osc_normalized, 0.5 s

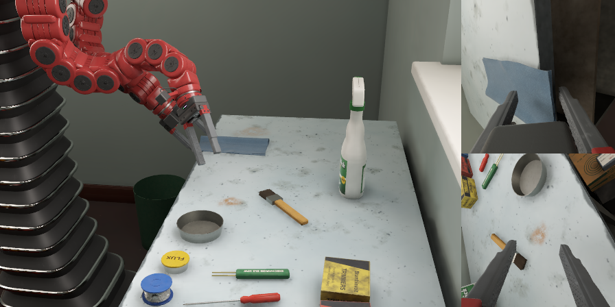R 532 -278 977, 40 -54 -74, -64 41 -65, 60. L 462 -13 887, 71 0 -70, -70 0 -71, 57. Camera 801 -1465 1526, -16 90 -41, 99 17 -2

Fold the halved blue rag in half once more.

[0.000, 0.000, 0.000, 0.000, 0.000, 0.000, -0.49, -0.050, 0.000, 0.045, 0.000, 0.000, 0.000, -0.24]
